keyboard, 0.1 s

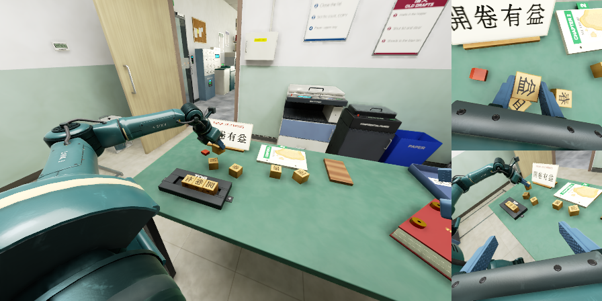R 302 150 140, -58 46 67, 79 12 60, 110. L -32 336 580, 40 82 42, 73 -1 -68, 42. Base. Camera 443, 0 53 85, 100 0 0

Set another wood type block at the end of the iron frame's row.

L> a9 s8 q7 x10
